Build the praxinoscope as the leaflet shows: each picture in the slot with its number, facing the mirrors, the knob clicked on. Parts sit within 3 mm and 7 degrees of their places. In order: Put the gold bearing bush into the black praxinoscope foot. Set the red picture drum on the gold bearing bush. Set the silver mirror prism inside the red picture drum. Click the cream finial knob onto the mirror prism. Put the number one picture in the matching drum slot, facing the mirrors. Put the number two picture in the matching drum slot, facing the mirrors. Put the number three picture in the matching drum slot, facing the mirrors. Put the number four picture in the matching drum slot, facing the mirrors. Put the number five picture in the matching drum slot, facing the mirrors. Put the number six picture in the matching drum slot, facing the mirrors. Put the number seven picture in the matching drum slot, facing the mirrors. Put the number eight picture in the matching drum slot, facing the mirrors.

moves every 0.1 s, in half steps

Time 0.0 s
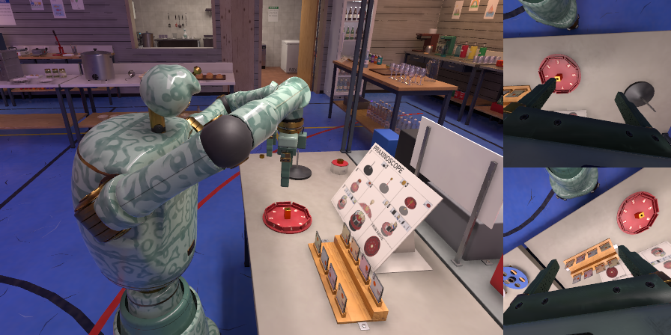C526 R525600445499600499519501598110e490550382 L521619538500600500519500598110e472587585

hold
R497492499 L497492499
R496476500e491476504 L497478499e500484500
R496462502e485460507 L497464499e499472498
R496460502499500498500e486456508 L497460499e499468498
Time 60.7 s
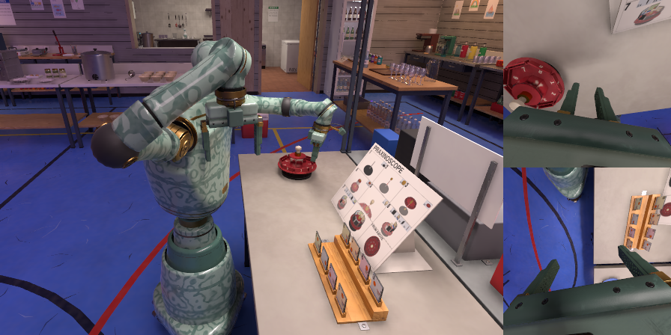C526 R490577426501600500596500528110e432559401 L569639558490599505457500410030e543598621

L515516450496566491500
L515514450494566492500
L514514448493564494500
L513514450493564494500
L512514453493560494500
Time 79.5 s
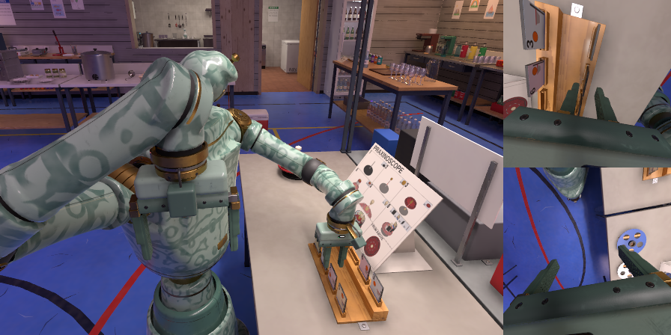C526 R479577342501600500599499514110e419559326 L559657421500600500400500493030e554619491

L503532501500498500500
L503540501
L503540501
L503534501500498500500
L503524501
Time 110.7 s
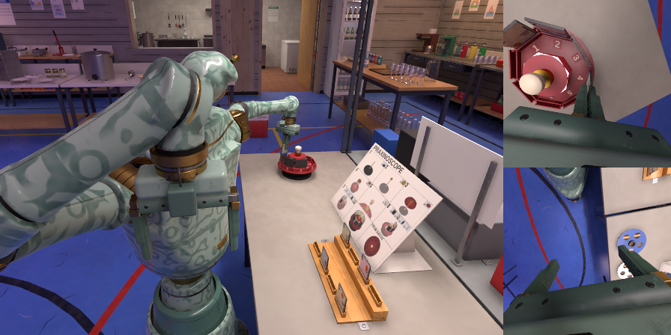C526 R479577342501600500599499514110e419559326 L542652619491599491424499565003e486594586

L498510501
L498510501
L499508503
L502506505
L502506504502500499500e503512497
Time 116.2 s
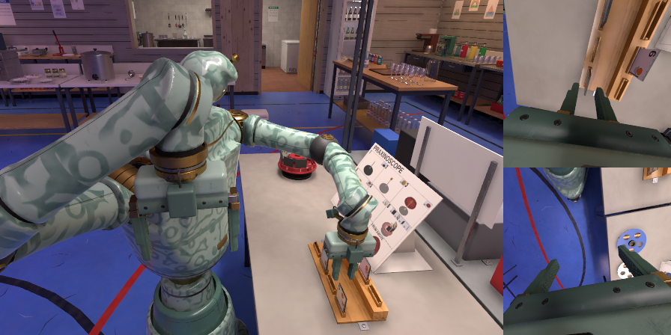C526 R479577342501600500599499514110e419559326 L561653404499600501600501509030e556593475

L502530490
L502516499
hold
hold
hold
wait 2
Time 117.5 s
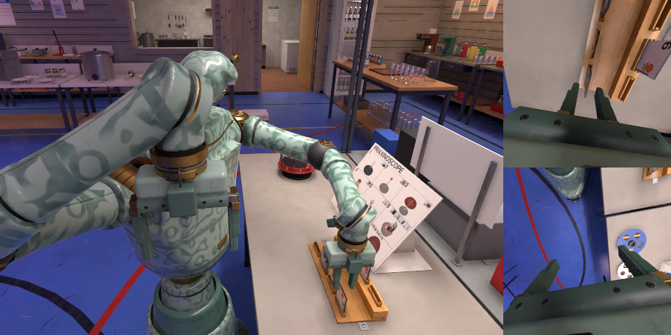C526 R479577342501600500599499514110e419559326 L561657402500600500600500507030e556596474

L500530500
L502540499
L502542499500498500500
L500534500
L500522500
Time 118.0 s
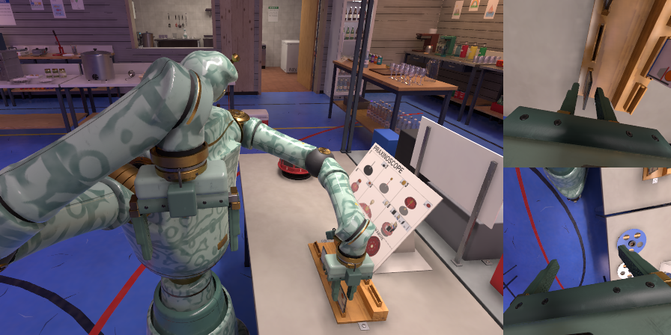C526 R479577342501600500599499514110e419559326 L562667402500600500600500508030e554602473

L501512502
hold
hold
L500498500500500500470
hold
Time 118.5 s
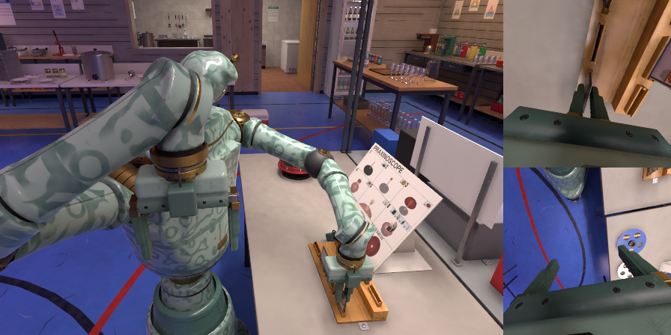C526 R479577342501600500599499514110e419559326 L562668402500600500600500508004e554603473

hold
hold
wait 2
L500480500
L499456503
L499428507
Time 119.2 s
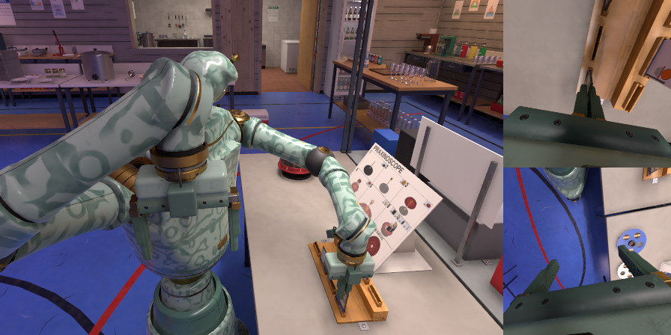C526 R479577342501600500599499514110e419559326 L562664402500600500600500508003e554601473

L499412518500496500500
L498422554501488502500
L497442591503482501500
L498464617503478503500
L495480627505476502500
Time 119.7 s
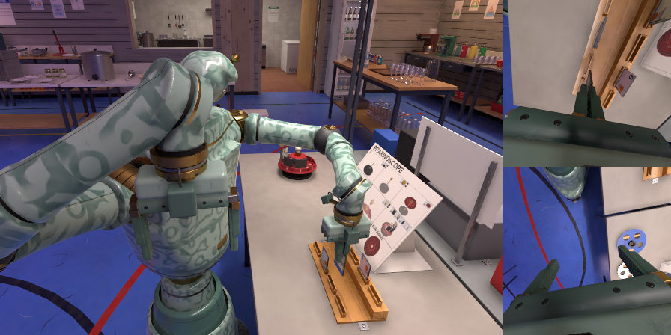C526 R479577342501600500599499514110e419559326 L562646419501600500598499520003e562588491

L495488631505474502500
L495488631505474502500
L495488631503474503500
L495488631504474505500
L496488633504472505500
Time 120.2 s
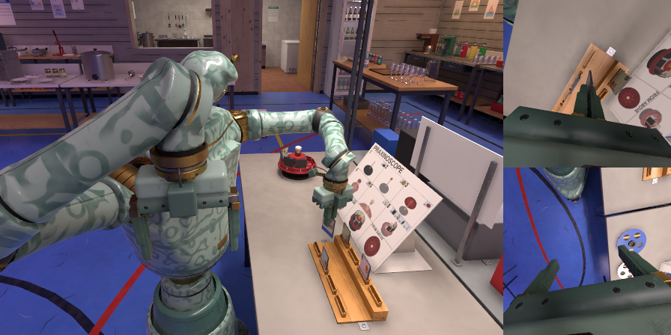C526 R479577342501600500599499514110e419559326 L561643454499600502591500542003e562583525

L494488634505472502500
L493488632505474502500
L495488631503474503500
L495488631503474503500
L495490631503474503500
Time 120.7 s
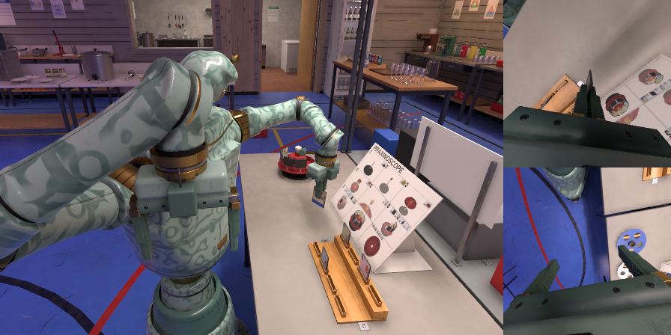C526 R479577342501600500599499514110e419559326 L560640489497600503577500563003e546582558

L494488630505474502500
L495488631505474502500
L495488631503474503500
L495488631503472503500
L495488631503472503500
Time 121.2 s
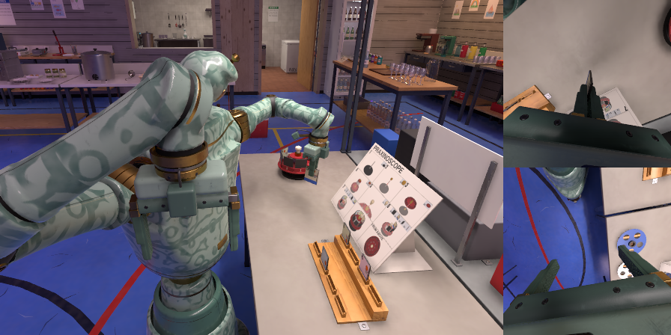C526 R479577342501600500599499514110e419559326 L559637524495600504560500580003e518586579

L495490631503474503500
L497490631503474503500
L497488631503474503500e429510517
L496488633503474501500e439512510
L495488631503474501500e452508506
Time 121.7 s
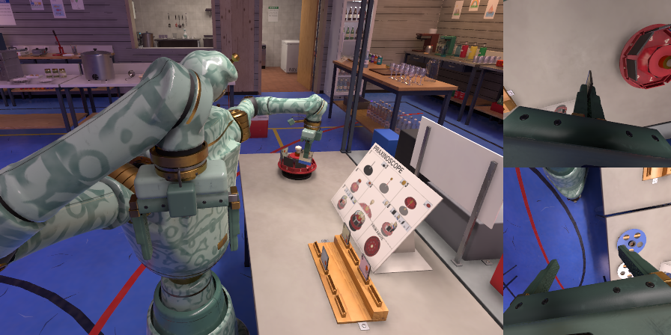C526 R479577342501600500599499514110e419559326 L558634558492600503539501592003e497589585

L495488631503474503500e469506503
L495488631503474503500e481500502
L495488631503474503500e489500500
L494488634503474501500e500498500
L496488633503474501500e517500499
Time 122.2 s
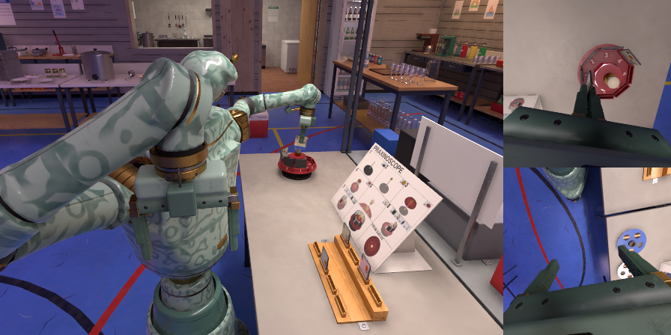C526 R479577342501600500599499514110e419559326 L557630593489599501516501599003e493589586

L495488631503474503500e529498496
L497498626505474502500e546500495
L498516617505476502500e553504492
L496550580504484500500e537510494
Re500502500 L496578545504492500500e515518495
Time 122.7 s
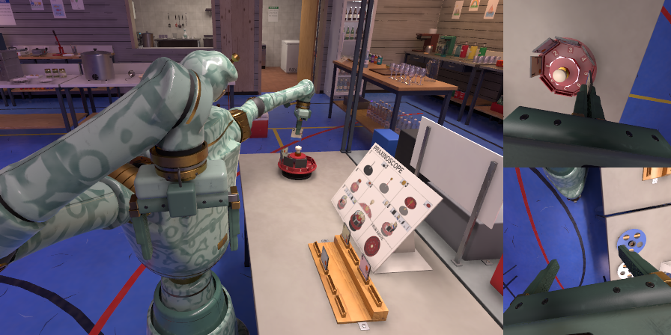C526 R479577342501600500599499514110e419559326 L556634623487599498495501600003e504590584

L497580519
L499566507
L499548503
L498532501
L498516501
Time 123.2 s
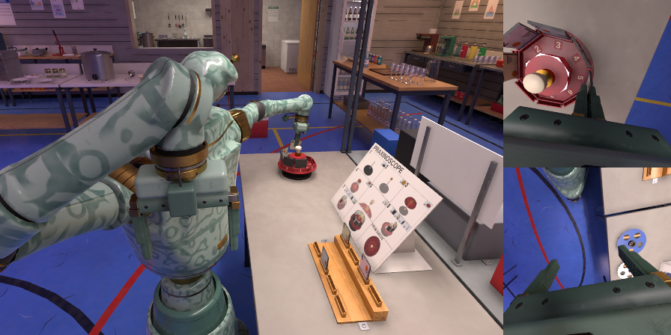C526 R479577342501600500599499514110e419559326 L556651625486599500494499600003e504593584

hold
hold
L500498500
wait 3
L500500500500498500500
L499504498499498498500
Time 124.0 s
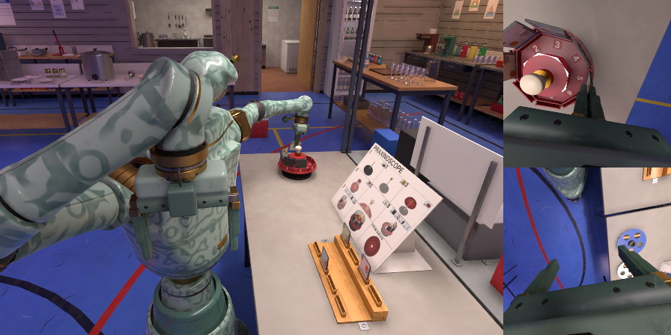C526 R479577342501600500599499514110e419559326 L556651625487599500493499600003e504593584

L499508498
L498510501
L499510503
L501508502
L501508502
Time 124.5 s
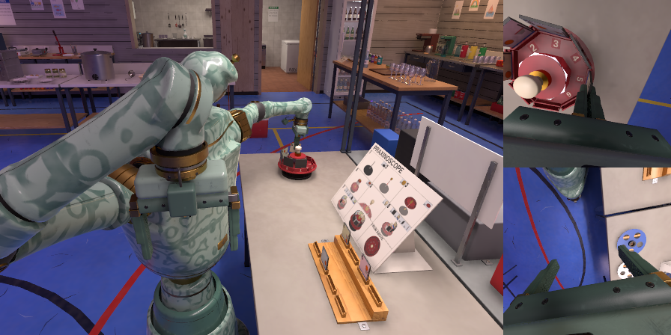C526 R479577342501600500599499514110e419559326 L556654625487599499493500600003e504593584

L503506503
L504506500501502497500
L502508499501502493500
L496508502502500490500
L496508500501500488500e474520505
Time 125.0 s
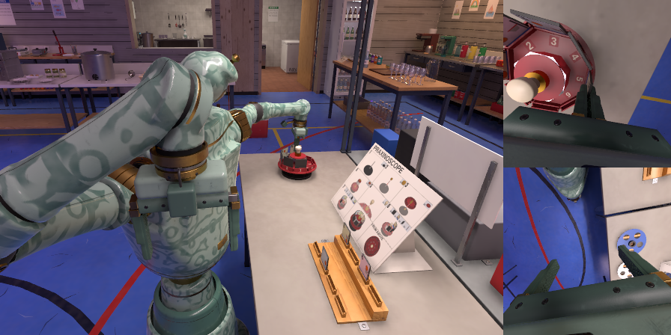C526 R479577342501600500599499514110e419559326 L556656625492600500494499600003e502594584

L496508500501500488500
L496510500500500489500
L496510500500500491511
L497506499501500493500
hold
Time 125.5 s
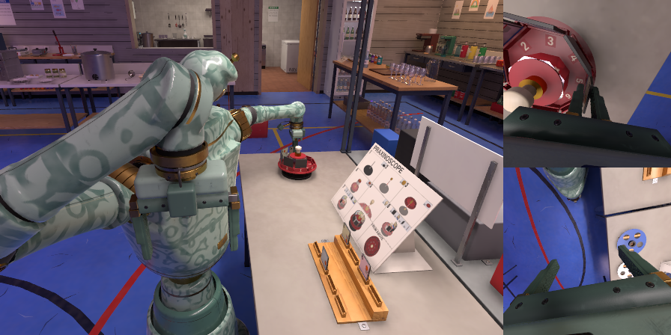C526 R479577342501600500599499514110e419559326 L555659625501600501494499600014e496599585

hold
L500496500500500500516
L500478500
L500456500
L499428498
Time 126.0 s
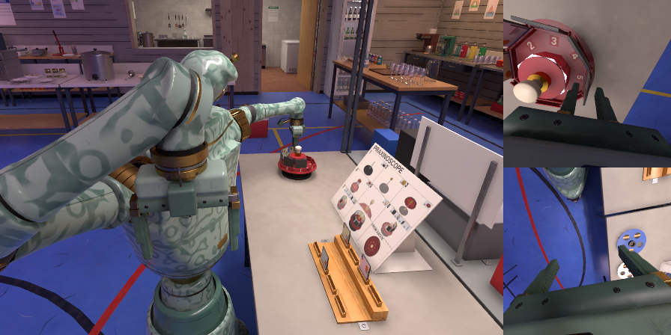C526 R479577343501600500599499514110e419559326 L555652625501600501494499600030e495597585

L501410487498502501500
L505416452498510501500e487482506
L513438416498520501500e477492503
L516468388500526500500e474492501
L517492372499528503500e478494501
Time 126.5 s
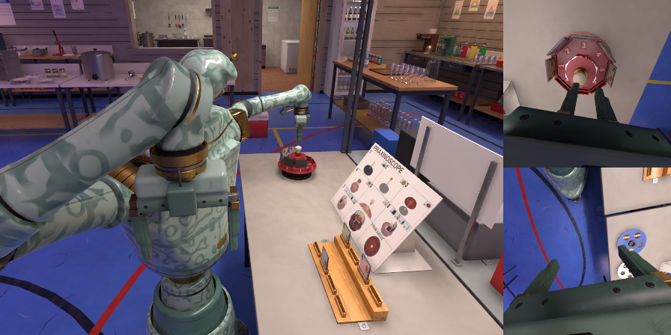C526 R479577343500600500599500514110e419559326 L558636606501600502509498600030e490593586

L516502364497530503500e494494501
L518504363496530502500e504496500
L518504363496530502500e515496500
L517504366498530501500e532492499
L518504363498530501500e545490497
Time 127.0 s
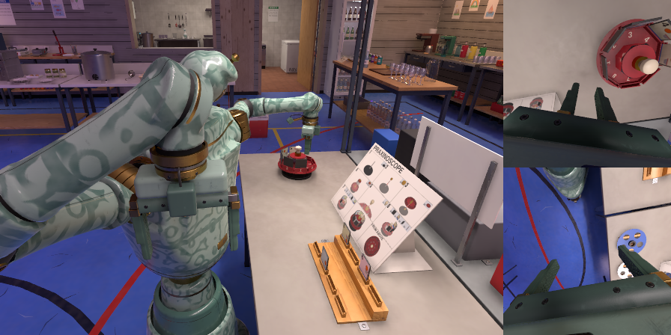C526 R479577342501600500599500514110e419559326 L563637570501600502535498593030e492591586

L518504363496530502500e557490494
L518504363496530502500
L518504363498530501500
L518504363498530501500
L517502366496530502500
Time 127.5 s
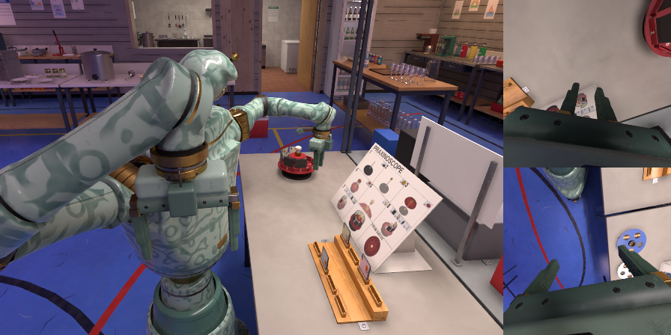C526 R479577342501600500599500514110e419559326 L568638534500600501560499580030e511587582

L516502364496530500500
L518502365497530499500
L518504365498530501500
L518504363498530501500e606482418
L517502366497530499500
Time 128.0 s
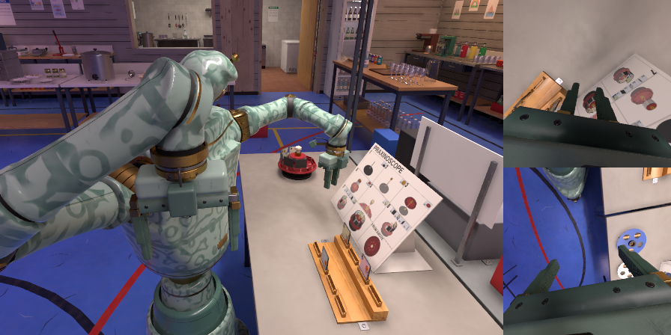C526 R479577342500600500599500514110e419559326 L573639498500600500579500561030e539582565

L517500367499530498500
L517502366498530501500
L516504364498530501500
L518502363497530499500
L518502365497530499500
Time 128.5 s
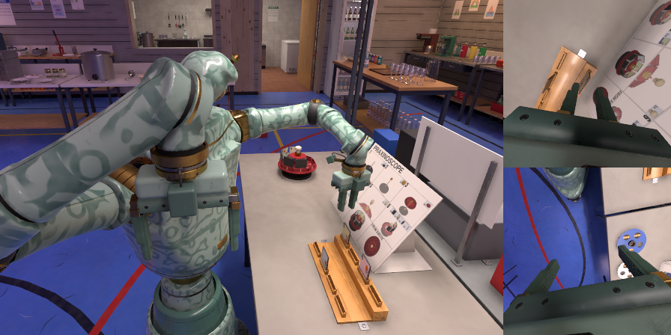C526 R479577342501600500599500514110e419559326 L578639462499600500593501537030e559580535

L518502365499530498500
L518504365499530498500
L517504367497530497500
L515510377497528497500
L511526407497520497500
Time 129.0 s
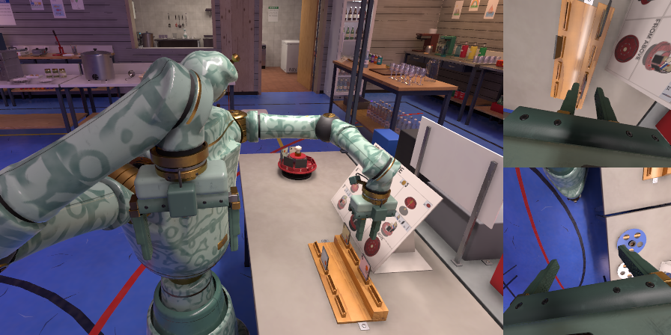C526 R479577342501600500599500514110e419559326 L582641428499600500599501512030e564583500

L509542441499512498500
L505542472499506498500
L502530490
L499516498
L500504500
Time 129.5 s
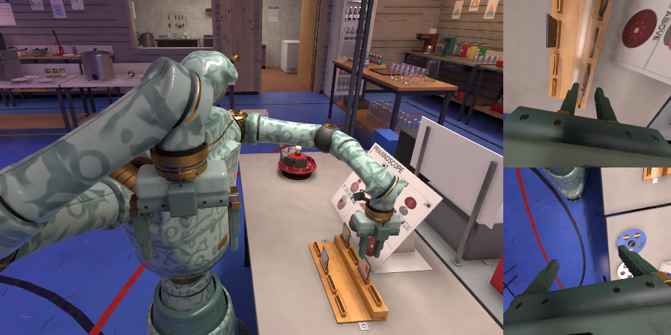C526 R479577342501600500599499514110e419559326 L583649423499600500600501508030e562589491

hold
hold
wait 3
L498514501
L498532501
L498542501
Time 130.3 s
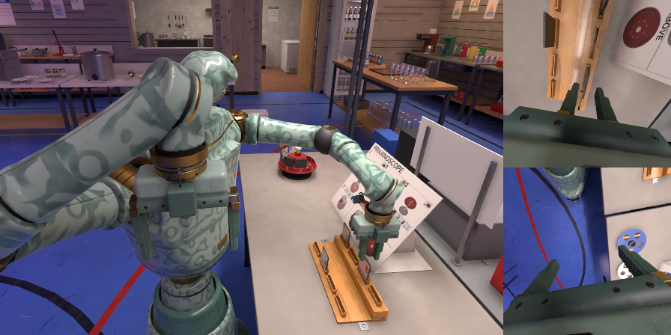C526 R479577342501600500599499514110e419559326 L583653423500600500600500508030e562591491

L498542501
L496534502
L498524501
L498512501
hold
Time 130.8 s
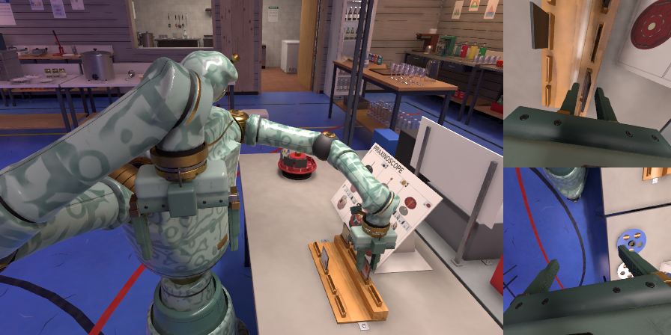C526 R479577342501600500599499514110e419559326 L583661423500600500600500508030e562596491

hold
L500498500499498498470
hold
L498500501500500500500
L501500502
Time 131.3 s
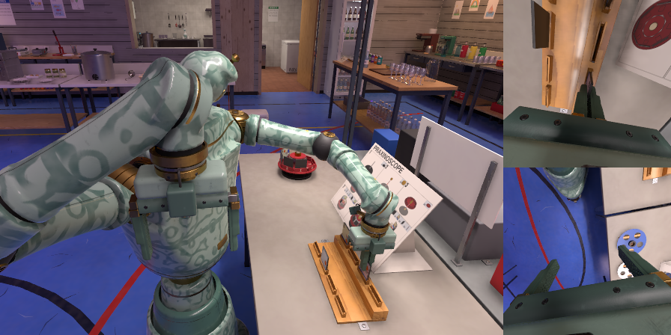C526 R479577342501600500599499514110e419559326 L582661423500600500600500508003e562596491

hold
hold
L501480502
L501456502
L501428508
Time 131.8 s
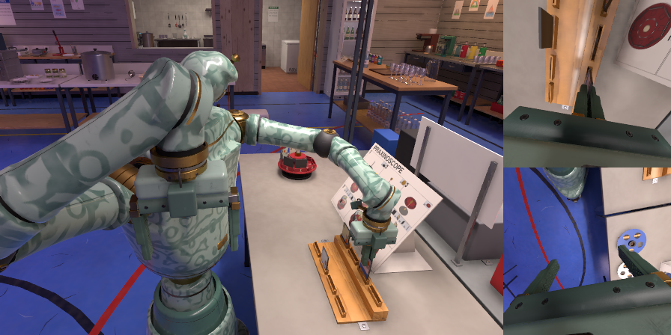C526 R479577342501600500599500514110e419559326 L583655423500600500600500508003e562593492

L500412520502498499500
L494424555501494502500
L493448593503490501500
L492474620503486501500
L490490629503486503500
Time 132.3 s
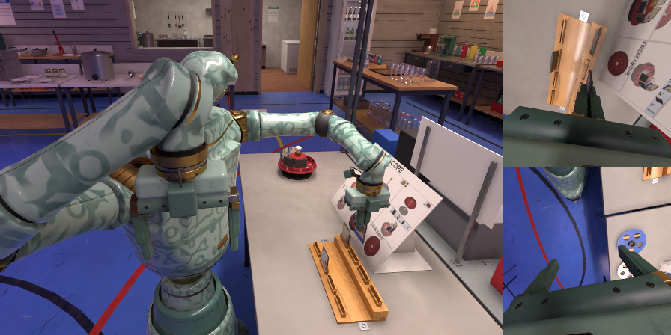C526 R479577342501600500599499514110e419559326 L582640444501600500599499517003e564583511

L489498632504486505500
L491500631503486503500
L491500631503486503500
L489500632503486503500
L490498634503486503500
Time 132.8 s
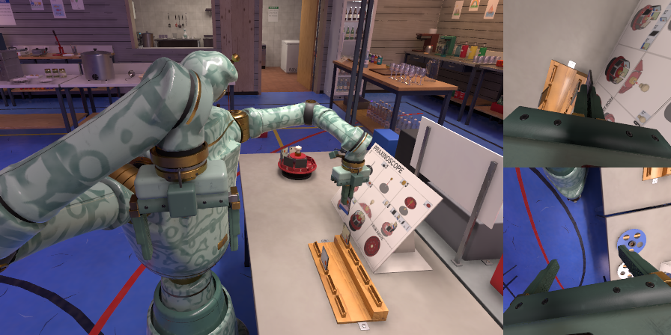C526 R479577342501600500599499514110e419559326 L579640479499600502596500529003e556582543

L491498631505486502500
L491500631505484502500
L489500632503484503500
L491500631503486503500
L492498633503486503500
